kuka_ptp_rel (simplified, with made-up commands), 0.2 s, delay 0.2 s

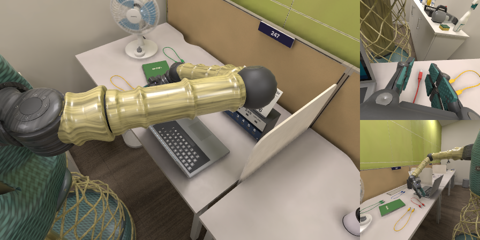R joints 96 65 53 111 -34 -58 73, 525 -234 90, -39 73 -56, 88 48 0, 38. Torso joints 669. Base. Camera -178 -601 895, 61 15 -78, 25 -97 1

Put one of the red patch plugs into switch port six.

PTP_REL {A1 0.09, A2 -0.09, A3 -0.21, A4 -0.08, A5 0.15, A6 0.05, A7 -0.17}
